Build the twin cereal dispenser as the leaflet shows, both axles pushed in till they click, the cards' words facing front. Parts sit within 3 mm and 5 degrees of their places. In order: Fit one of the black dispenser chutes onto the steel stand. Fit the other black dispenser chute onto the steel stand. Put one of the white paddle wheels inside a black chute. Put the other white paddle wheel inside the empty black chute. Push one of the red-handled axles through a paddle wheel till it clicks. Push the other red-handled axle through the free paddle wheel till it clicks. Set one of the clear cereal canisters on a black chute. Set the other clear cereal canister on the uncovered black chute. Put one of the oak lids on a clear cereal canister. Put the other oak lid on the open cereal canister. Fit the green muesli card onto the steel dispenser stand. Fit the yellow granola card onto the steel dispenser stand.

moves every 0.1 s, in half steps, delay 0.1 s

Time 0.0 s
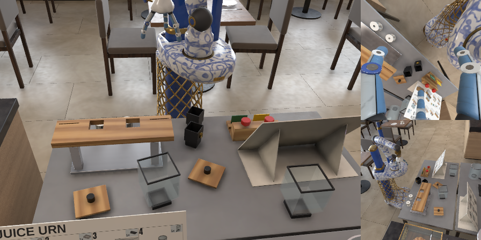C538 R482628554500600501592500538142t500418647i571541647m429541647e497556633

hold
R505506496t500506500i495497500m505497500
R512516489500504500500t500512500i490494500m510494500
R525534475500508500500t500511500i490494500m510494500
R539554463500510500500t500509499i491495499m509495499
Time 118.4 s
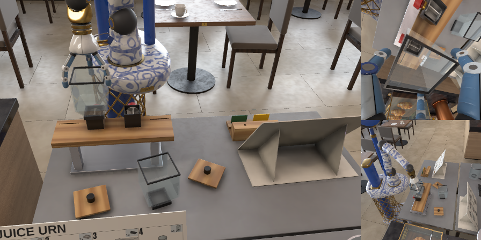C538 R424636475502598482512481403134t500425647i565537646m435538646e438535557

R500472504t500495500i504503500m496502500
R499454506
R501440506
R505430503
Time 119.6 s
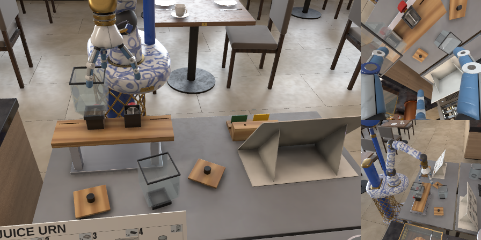C538 R449620453501600490544491411142t500420647i569540646m431540646e451538541

R572574430503470502500
R564590436503474502500
R559598443503476499500
R556602445503478499500
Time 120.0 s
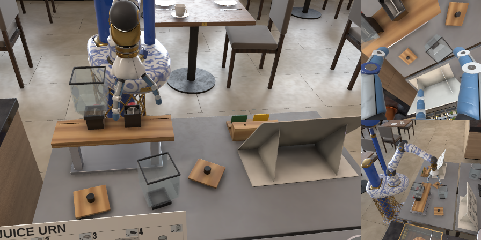C538 R466639437500600496564497423142t500420647i569540646m431540646e466551518

R556602445503478499500
R553602446503480499500
R552602447503480499500e531582435
R546594453500482500500
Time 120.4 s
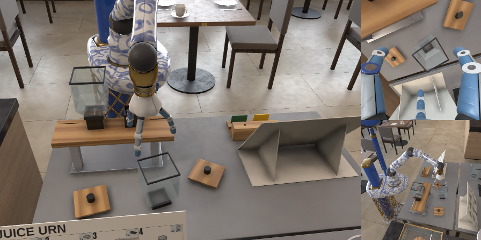C538 R476657428500600499573499432142t500420647i569540646m431540646e470563506

R539580463500484500500
R521558478
R506540490
R501520498
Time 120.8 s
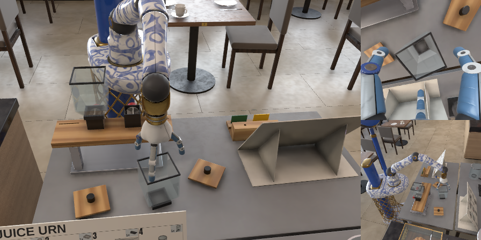C538 R482672421499600500579501439142t500420647i569540646m431540646e475577496

hold
hold
hold
hold
R498510499500498500500
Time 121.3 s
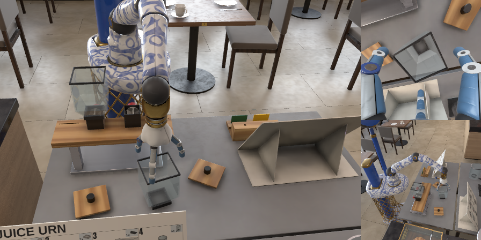C538 R483674421500600500579500439142t500420647i569540646m431540646e475578495

R498520499
R498534499
R500540500
R500536500
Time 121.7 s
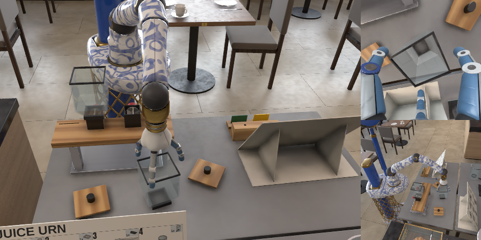C538 R482679421500600500580500440142t500420647i569540646m431540646e475580494

R500526500
R499514502
hold
hold
